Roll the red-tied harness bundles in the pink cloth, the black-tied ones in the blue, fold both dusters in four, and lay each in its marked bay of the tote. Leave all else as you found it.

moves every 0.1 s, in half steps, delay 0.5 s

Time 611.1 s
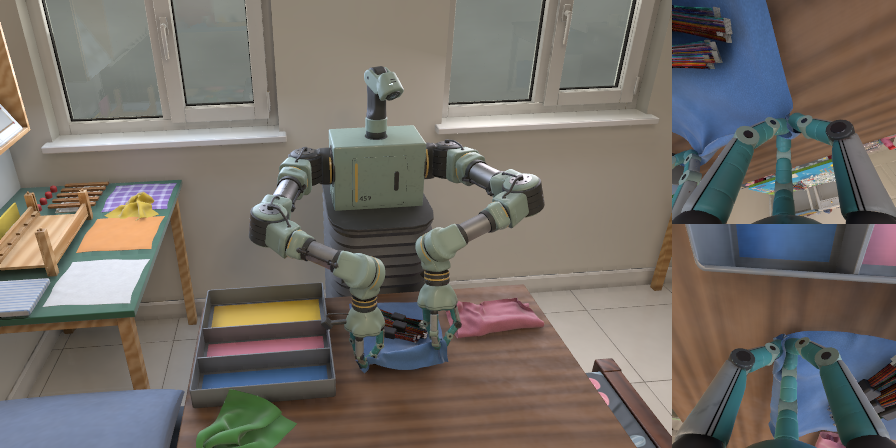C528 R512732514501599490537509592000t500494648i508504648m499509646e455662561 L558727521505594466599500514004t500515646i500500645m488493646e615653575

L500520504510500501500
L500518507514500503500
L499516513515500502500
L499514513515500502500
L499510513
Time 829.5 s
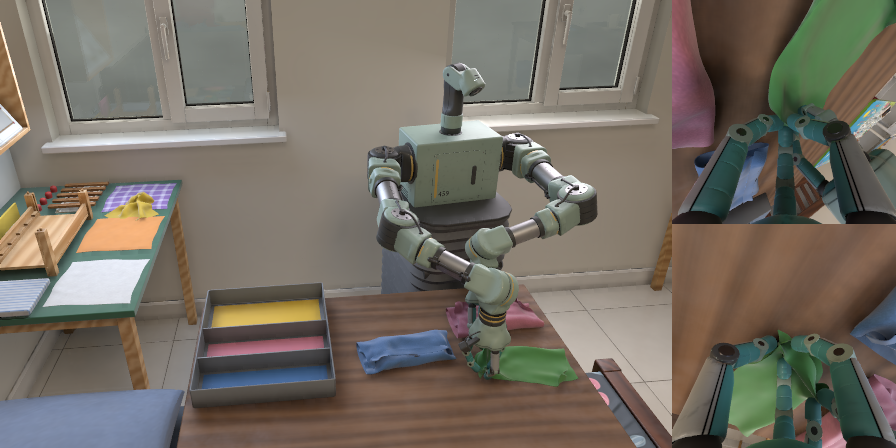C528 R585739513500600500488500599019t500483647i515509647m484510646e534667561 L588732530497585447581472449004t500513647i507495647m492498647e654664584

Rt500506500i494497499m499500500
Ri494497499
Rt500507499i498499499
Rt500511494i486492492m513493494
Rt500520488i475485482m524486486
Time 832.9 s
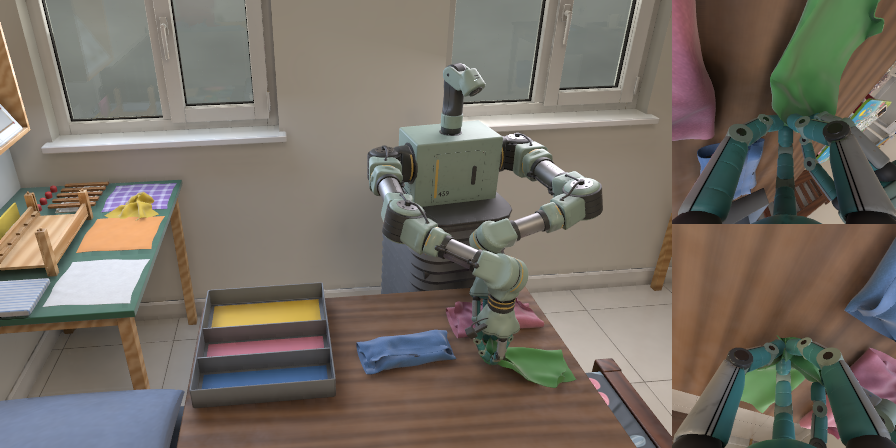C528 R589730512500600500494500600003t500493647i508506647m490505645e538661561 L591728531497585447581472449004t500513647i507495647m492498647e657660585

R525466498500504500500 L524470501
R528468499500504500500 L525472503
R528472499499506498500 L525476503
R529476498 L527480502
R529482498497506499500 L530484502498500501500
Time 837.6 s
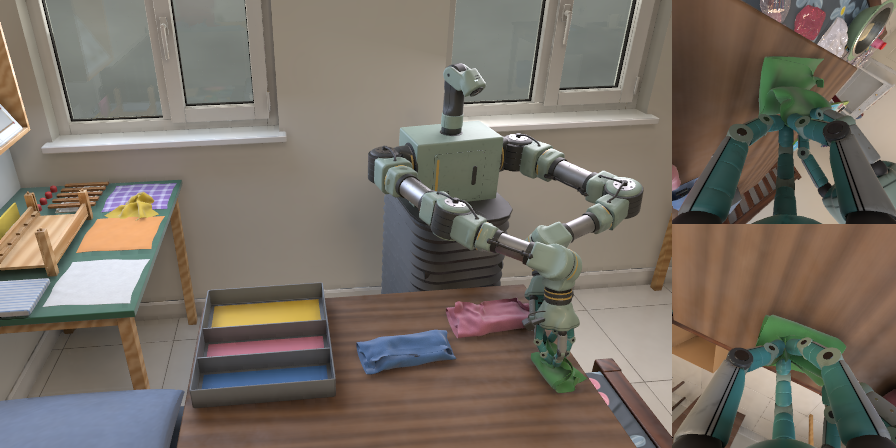C528 R623727506505598479506521598003t500493647i508506647m490505645e568664567 L624727526489571431586473458004t500513647i507496647m492498647e691668599

R472494501506500506500 L491498504500504538500e527542530
R473496503507500507500 L491498504500502538500e524540530
R473496503504500507500 L492498505500502538500
R476496503504500507500 L493500504502502532500
R478496502503502505500 L494500506500502526500
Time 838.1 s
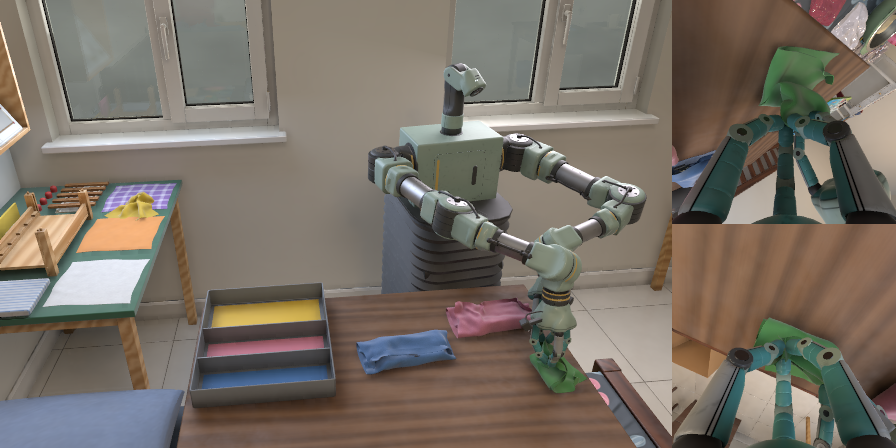C528 R619727506501598483505517598003t500493647i508506647m490505645e570663568 L622727526471567432590494456004t500513647i507496647m492498647e696675604

L495498503501502516500
L496498505
L499498506500500504500
hold
L499498506
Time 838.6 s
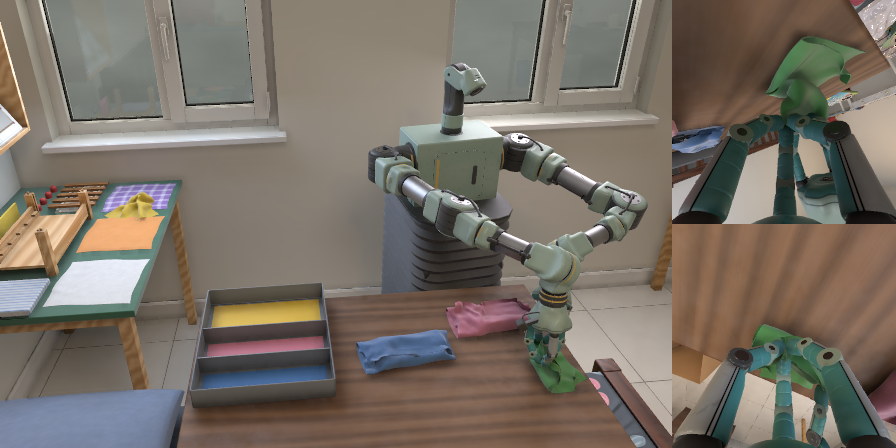C528 R616727506498599486504514599003t500493647i508506647m490505645e573663569 L621727526457560432588512455003t500513647i507496647m492499647e700682610

hold
R489494505 L493494504502500496500
R486490504500498500500 L489490505503502491500
R479484504502496499500 L479482504506502480500
R474480505503496498500 L467476504508502469500
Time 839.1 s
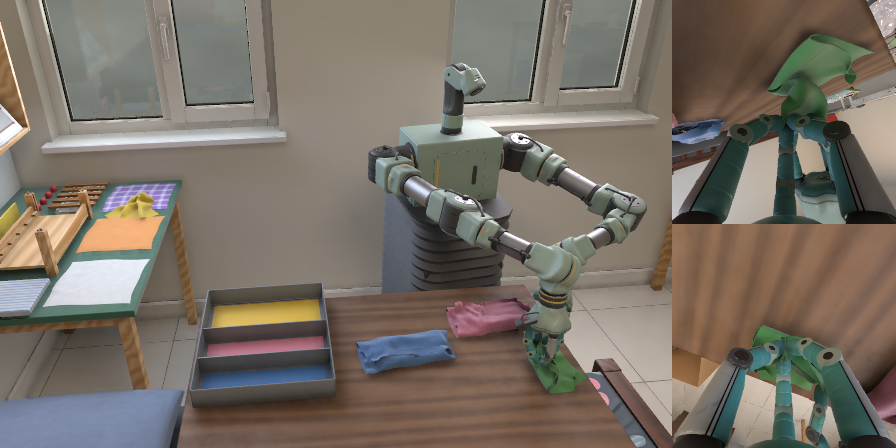C528 R615727506497599487505513599003t500493647i508506647m490505645e575664570 L620727526454557432588516454003t500513647i507496647m492499647e701684611

R470478505505496497500 L459472503510504460500e447420439
R466478505506496494500 L453472504512504456500e431412433
R463480505506494494500 L452476502512504456500e423412435
R463484505507494496500 L452480502512502456500e412418437
R463490505507494496500 L453486504510502460500e413434446
R464496507506494498500 L451492505508502469500
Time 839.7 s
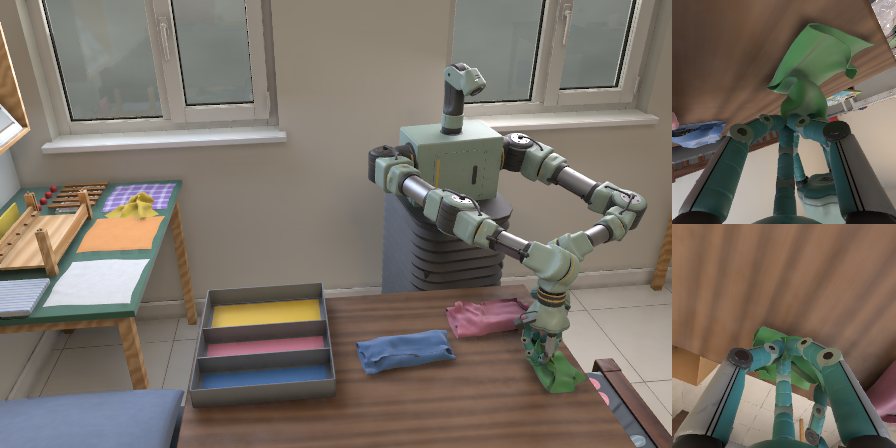C528 R613725506497599488503512599003t500493647i508506647m490505645e570662568 L617724526461565435588506454003t500513647i507496647m492499647e696677605

R462500508507492500500 L452498507507502474500
R460502509507492500500 L452500507506500480500
R459506510507492500500 L450504508507500481500
R459508510507492500500 L450506508507500481500
R459510510507492500500 L449508509507502481500
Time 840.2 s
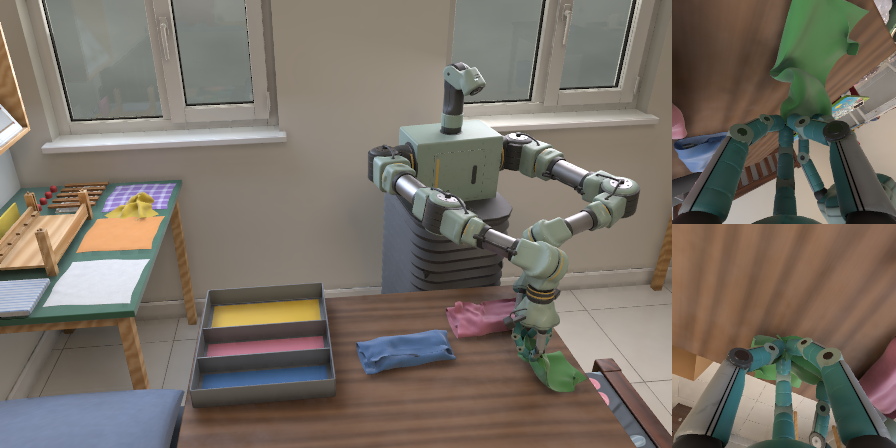C528 R607722506500600492500508600003t500493647i508506647m490505645e561660565 L609722526478577440587488452003t500513647i507496647m492499647e682662593

R459512510506492501500 L450508508507502481500e425482479
R459512510506492501500 L450508508504502483500e423488480
R459512510506492501500 L452510507503500486500e431490485
R460512509 L454510506
R459514507503494501500 L457512506501500494500
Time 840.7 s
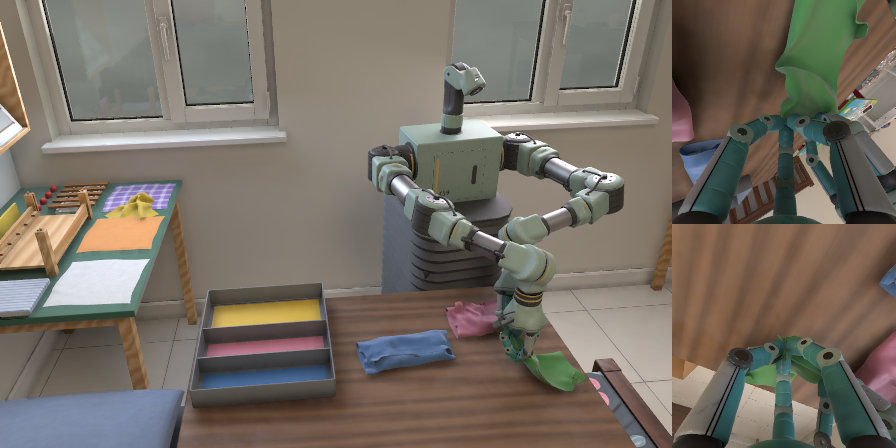C528 R600723506501600496494504600003t500493647i508506647m490505645e553660563 L600723527489582444584478450003t500513647i507496647m492499647e668658588

R462518508 L457516506502500496500
R461518506500494500500 L457518506
R462518508 L457518506
R462520508500494500500 L458520505499500498500
R465518508 L463518505
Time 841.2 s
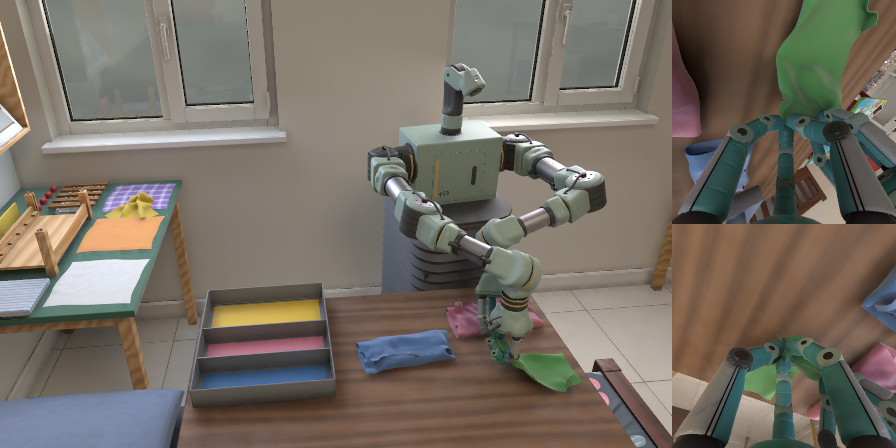C528 R592726508500600500489500599003t500493647i508506647m490505645e546661561 L590725528496584447581471449003t500513647i507496647m492499647e655655585

R471516507 L468516506
R480510506500498500500 L479510504
L489504505500500500500
hold
hold
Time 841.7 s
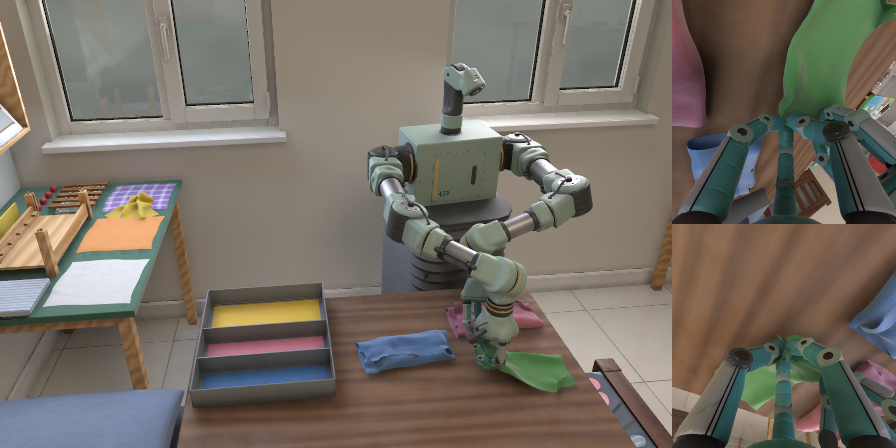C528 R585731508500600500486500599003t500493647i508506647m490505645e537663561 L582730528498585447581470449003t500513647i507496647m492499647e646659583

hold
hold
R502494503499500503500 L504494502499500503500
R506490501498502504500 L510490501499500506500
R512482500497502507500 L517484501499500510500
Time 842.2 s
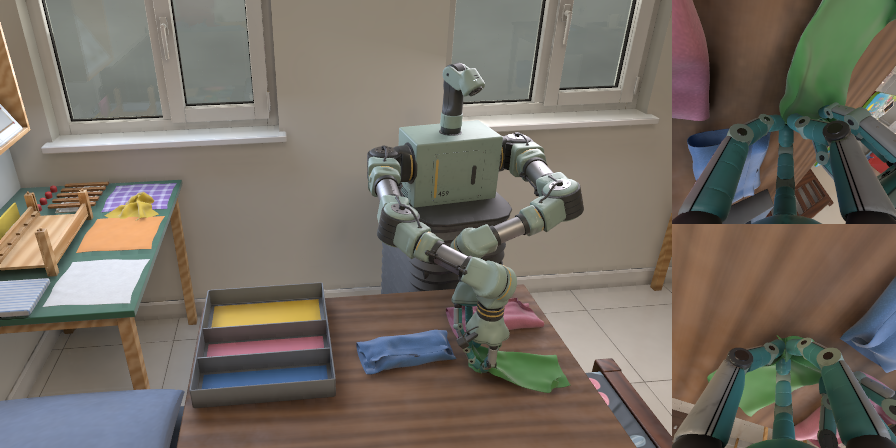C528 R582732508500600500485500599003t500493647i508506647m490505645e535664560 L579731528498585447581470449003t500513647i507496647m492499647e643660583

R516478499495504508500 L523480499497500514500
R519476500495504510500 L528478499497500518500
R522476500495504510500 L531478499497500518500
R522478500496504512500 L532480501497500518500
R521480499495504510500 L532482501496500519500
R523484499495504510500 L532486501496500519500
R523488499493504512500 L532488498495500522500
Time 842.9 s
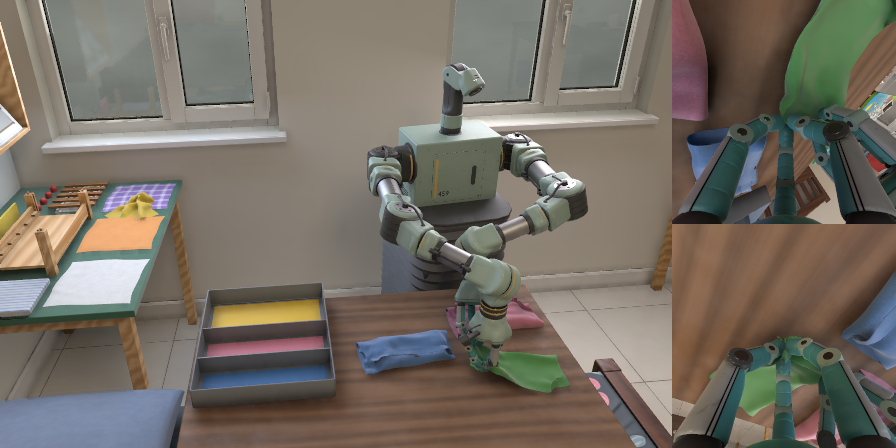C528 R583730508497600499486501599003t500493647i508506647m490505645e538662561 L581729528494584446582474449003t500513647i507496647m492499647e650660584

R524490501493504512500 L533490500496498524500
R526492500492504510500 L535492499495498525500
R526492500492504510500 L536492501496498527500
R528492499491504508500 L536494501496500527500
R526494500491504508500 L536494501496500527500e563536528
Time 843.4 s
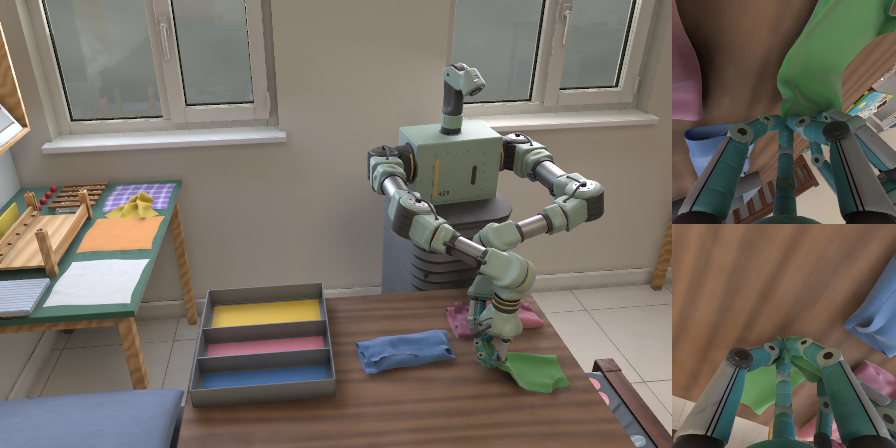C528 R587727507490599496489503599003t500493647i508506647m490505645e546659561 L587726528483581444585483450003t500513647i507496647m492499647e662663586

R526494500491504508500 L536496501495500525500
R526496500491502508500 L535498499495500525500
R526498500491500508500 L533500500495500522500
R527500502490500506500 L533500500495498522500
R527500502490498506500 L533502500495498522500
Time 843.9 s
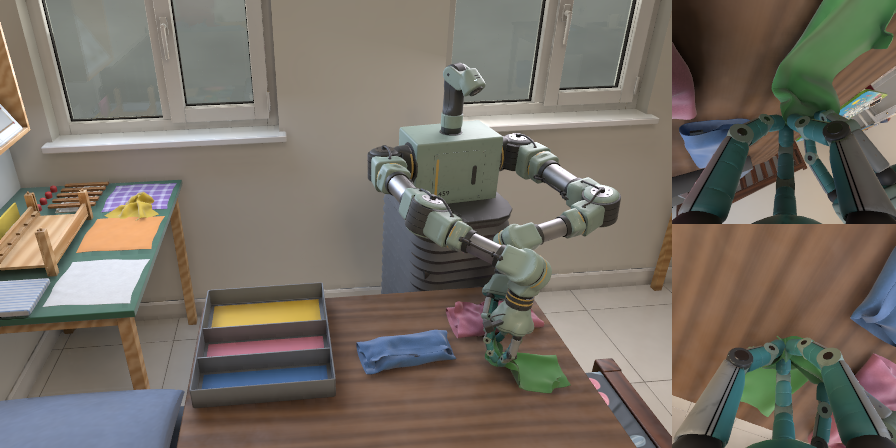C528 R593726506483598491491508599003t500493647i508506647m490505645e555659563 L594725527469575442587498451003t500513647i507496647m492499647e675670591

R527500502490498506500 L533502500495498522500
R527500502492498505500 L533502500496498519500
R523500502493498504500 L527502502496500517500
R518500503492498503500 L522502500497500514500
L513500501
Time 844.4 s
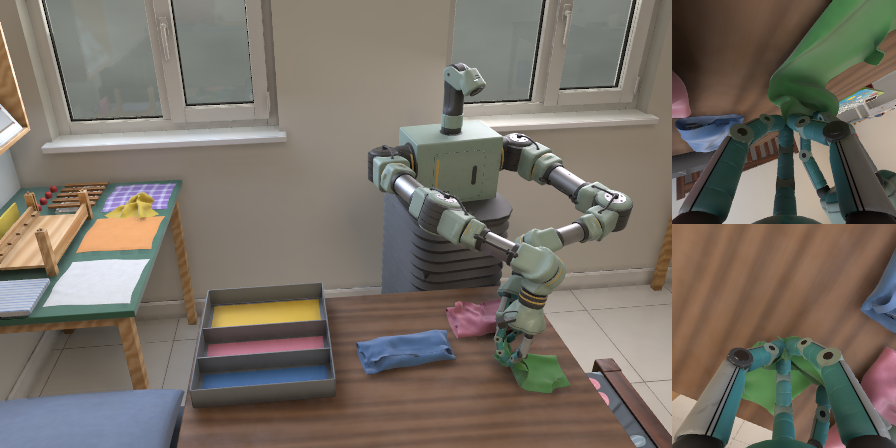C528 R598726506478597486492513599003t500493647i508506647m490505645e563660565 L600725526459568439587508451003t500513647i507497647m492499647e685677597

hold
hold
R495498503500500500500
hold
hold
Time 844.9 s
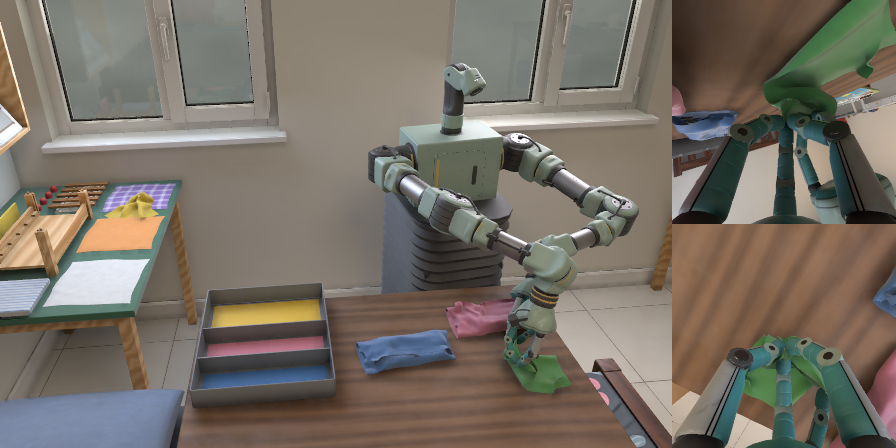C528 R603726505475595480490518598003t500493647i508506647m490505645e569661568 L606726526451561437585518451003t500513647i507497647m492499647e692683603

hold
hold
R498498504 L502498503
R499500503499500498500 L506498501
R502500503 L511500502
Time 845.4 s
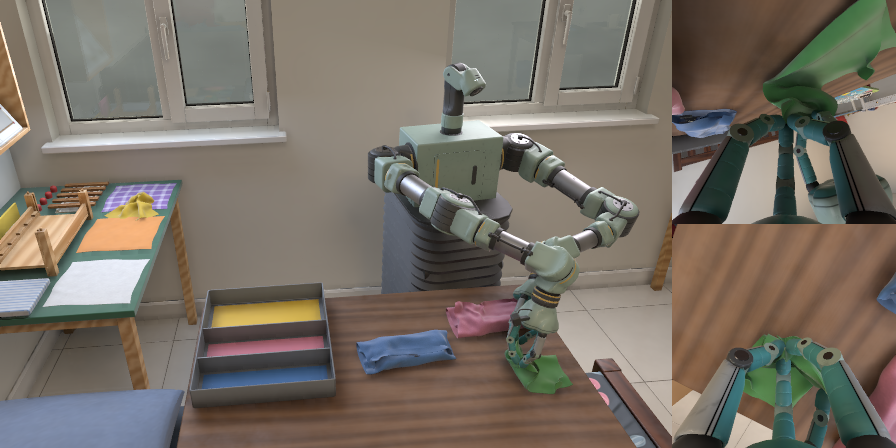C528 R604726505475595480490518598003t500493647i508506647m490505645e569661568 L606726526451560437585519451003t500513647i507497647m492499647e692683603

R507500503500500496500 L514500500
R508500502500500496500 L517500501
R509500503 L517500501e510492505
R509502503498500497500 L517500501
R509500503498500497500 L519500500
R507500503497500495500 L517500501
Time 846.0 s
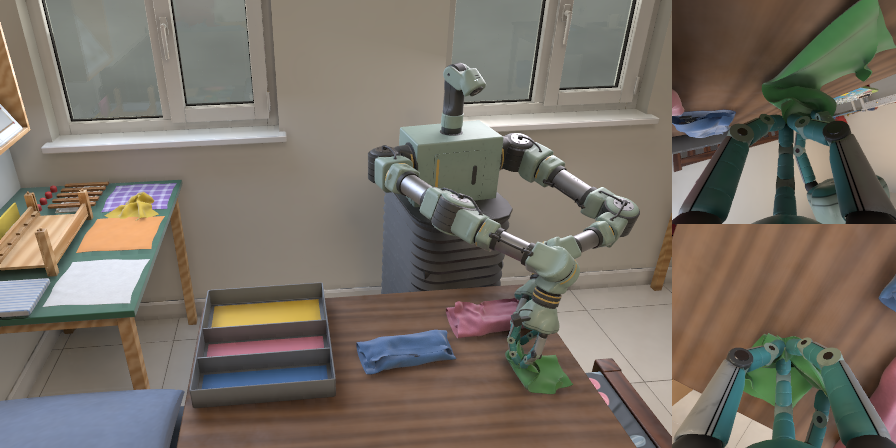C528 R604727505475595479490519598003t500493647i508506647m490505645e570661568 L607726526451560437585519451003t500513647i507497647m492499647e693683604

R504500502 L513500501
hold
hold
hold
hold
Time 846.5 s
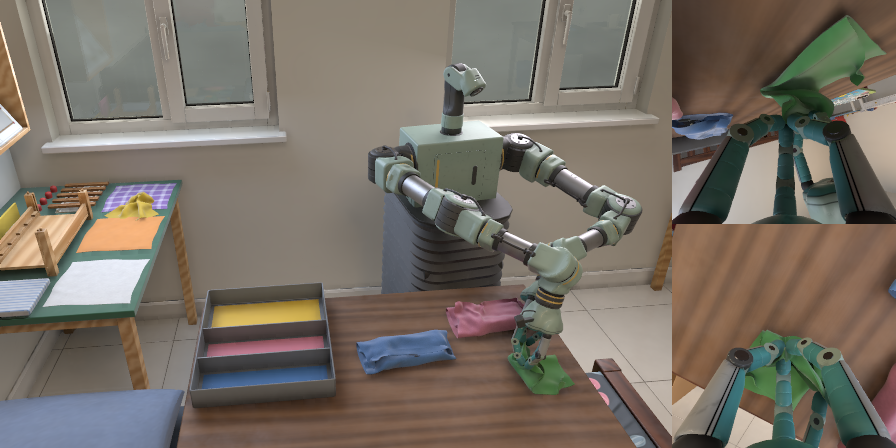C528 R608727505478595479490520598003t500493647i508506647m490505645e572663569 L611726525451560437585519451003t500513647i507497647m492499647e695682605

R497496502501500497500t500522485i471482477m524487482 L502498503
Rt500508493i486490489m512494492 L505500504
R500496500500500496500t500492498i503500497m498502500 L511500502
R503498501498498494500t500486500i510504499m492506502 L514500503
R506498498499498491500t500485500i511505500m491507502 L515500502
R508498502501498490500t500490501m492505502 L514500500
R508496502501500490500t500497500i504502501m497502501 L512500500
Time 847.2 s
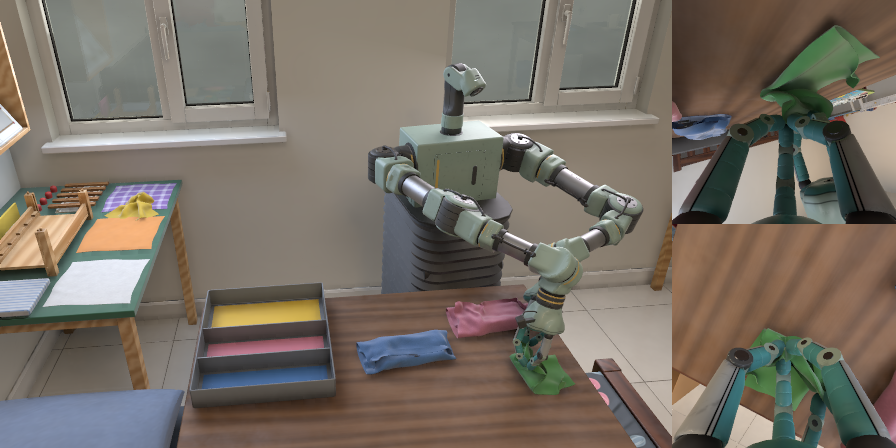C528 R608728505479595478491520598003t500493647i508506647m490505645e572663569 L612727525451560437585519451003t500513647i507497647m492499647e696682606

R508496502499500491500t500501500 L512502500
R510496501498500489500t500502500i499500500 L513502501499498498500
R511496502498500489500i499500500 L513502501501498497500
R509496503498500489500 L513500501
R509496503498500489500 L510500501501500497500
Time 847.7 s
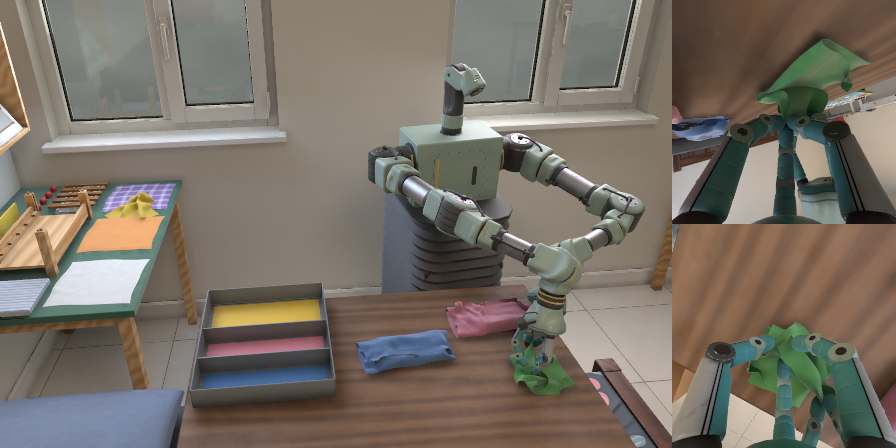C528 R610728504484596478491520597027t500477646i519510646m482511646e572663569 L615727525451560437585519451003t500513647i507497647m492499647e698682607

R511496502497500488500 L510500501
R512496504497500488500 L510500501498500497500
R514496503497500488500 L510500501
R512496504498500489500 L510500501498498497500
R514496503498500489500 L508500502
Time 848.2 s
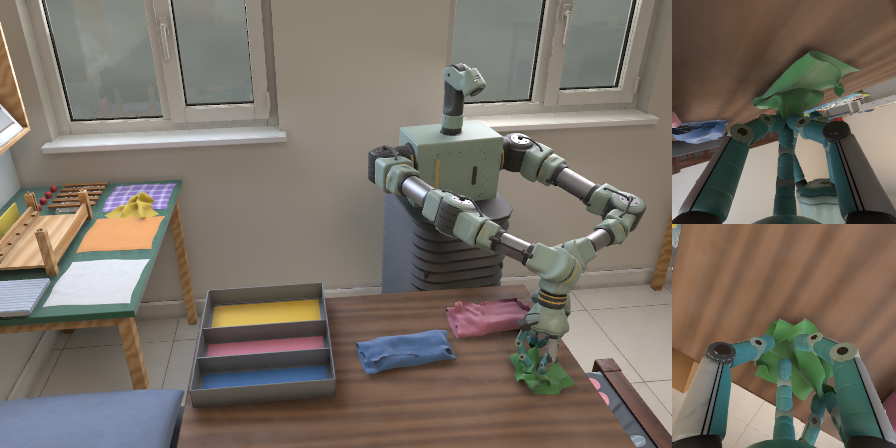C528 R613728503490597477492522597026t500479646i518511646m481511647e571663568 L618728525452561437586518452003t500513647i507497647m492499647e699682608

R515496505498500489500 L508500502501498497500e502490499
R515496505498500489500 L507500503501500497500
R515494505498498489500 L506500501
R515494505498500489500 L506500501501500497500
R515494505498500489500 L506500501
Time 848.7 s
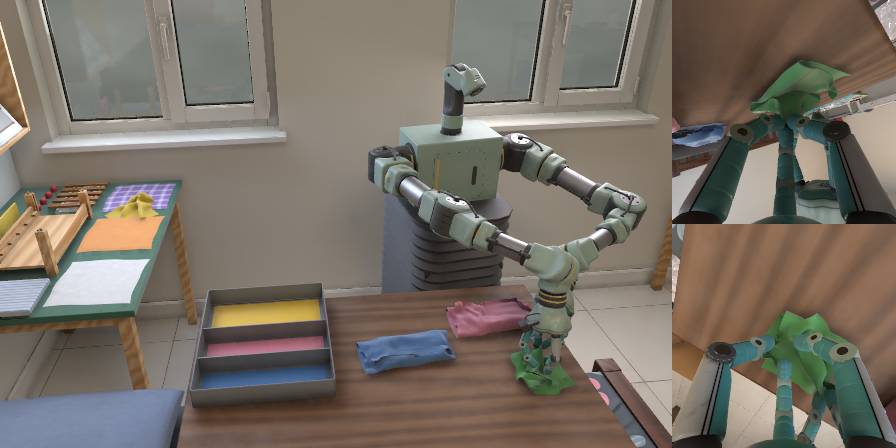C528 R616727503498597476494524597026t500479646i518511646m481511647e568663567 L621729524453561436586516452003t500513647i507497647m492499647e700682609

R512496504498500489500 L504500502498500497500
R510496505499500491500
R505496504 L499498503499500498500
hold
hold
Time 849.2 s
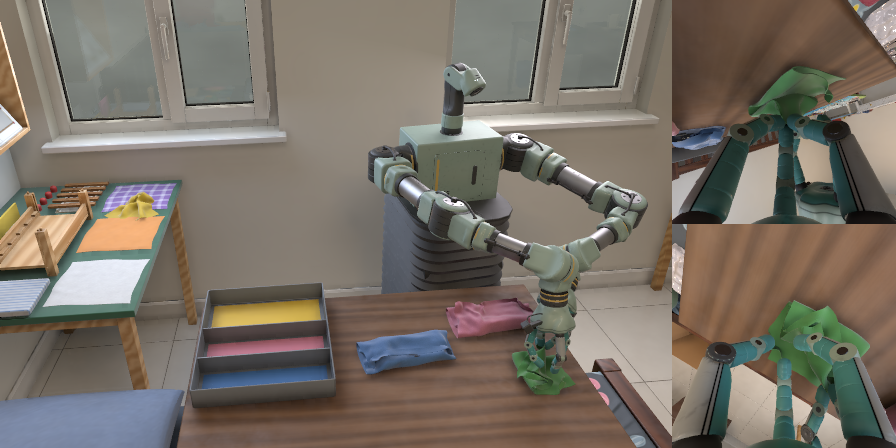C528 R620727503503597475495525597026t500479646i518511646m481511647e567663567 L622729524454562436587515452003t500513647i507497647m492499647e700681609

hold
hold
hold
hold
R493496504 L495498503
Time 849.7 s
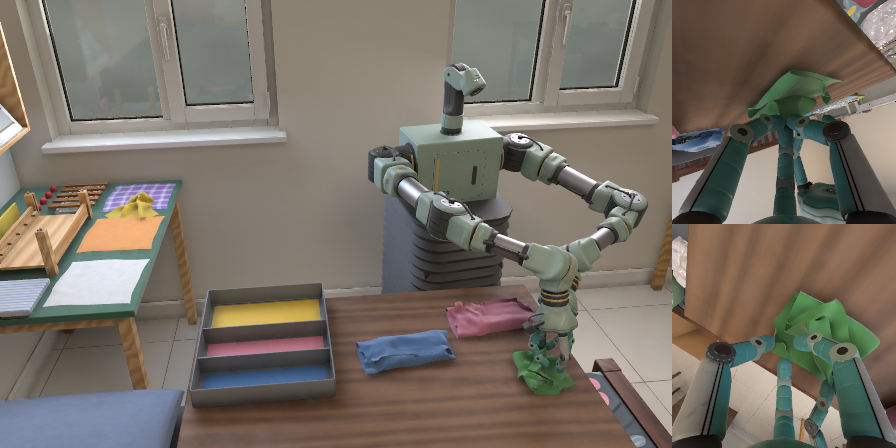C528 R622727503508596474497526597026t500479646i518511646m481511647e566664566 L623729524455562436587514452003t500513647i507497647m492499647e701681609

hold
L494498502
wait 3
R487494506503506498500t500495500i504502500m496502500
R479490508508512497500t500493500i506503500m494503500
R466488510514522496500
R455488512518530495500
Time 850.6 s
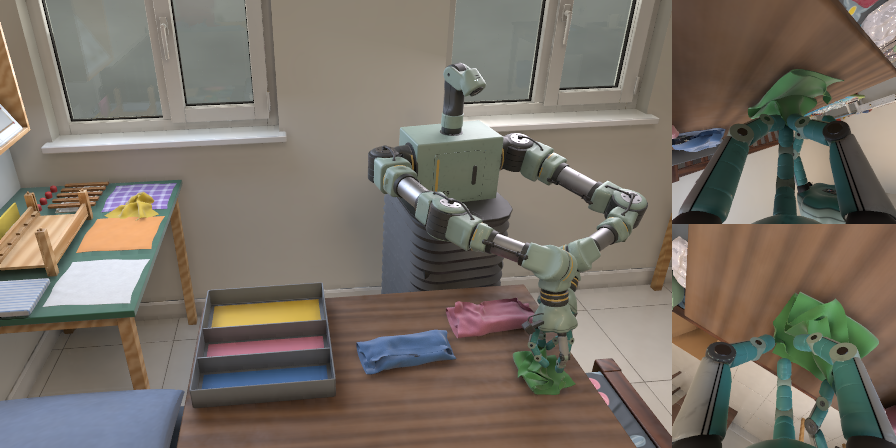C528 R622727503508596474497526597026t500479646i518511646m481511647e565664566 L622729524455562436587514452003t500513647i507497647m492499647e700681609

R445492514520538494500
R439498516520542494500
R440506517518544495500
R444512517517542496500
R461516513512532497500
R478518510
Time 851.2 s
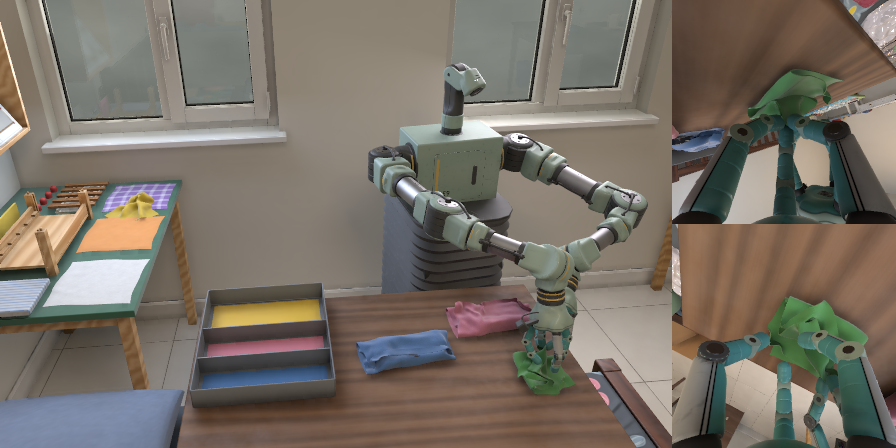C528 R616725504507598482511518598039t500472646i524514646m476514647e562662565 L622729524455562436587514452003t500513647i507497647m492499647e700681609

R490518506
R496518505502502499500
R497518502
R497520502
R498522504
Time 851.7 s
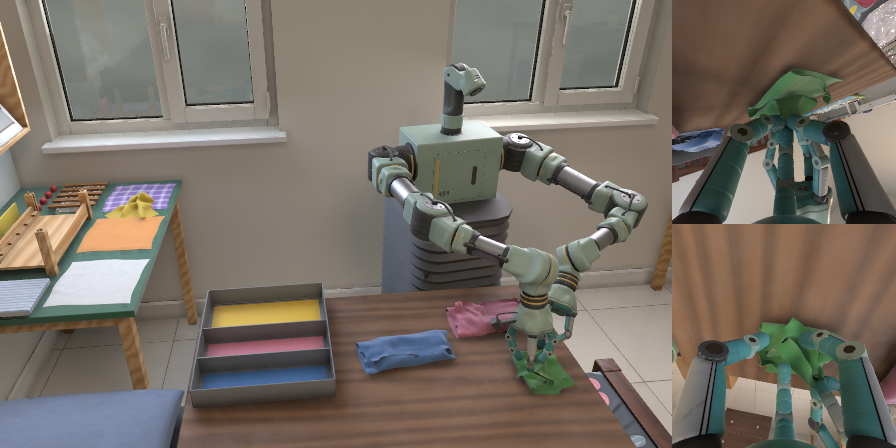C528 R607727506506599490534508594039t500472646i524514646m476514647e554663563 L622729524455562436587514452003t500513647i507497647m492499647e700681609

R498522504
R498520504
R498514504
R498508504
hold
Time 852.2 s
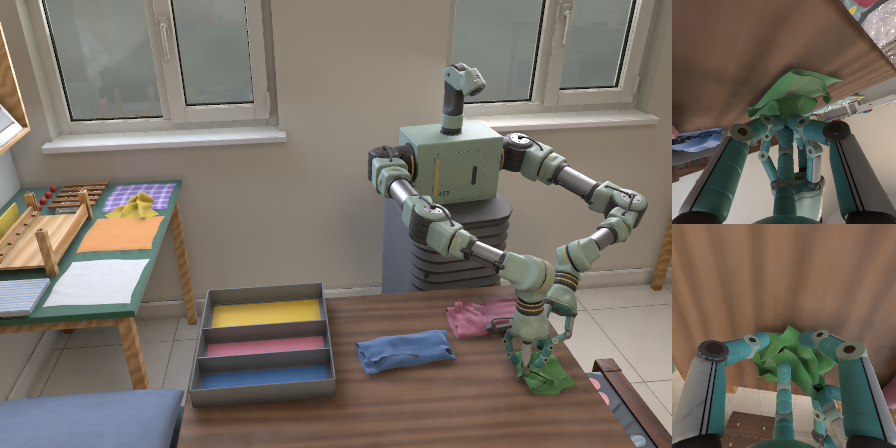C528 R607732506506599491536506593039t500472646i524514646m476514647e554666563 L622729524455562436587514452003t500513647i507497647m492499647e700681609

hold
hold
Rt500503500i497498500m504497499
Rt500504500i496498500m505497500
Rt500504500i496498500
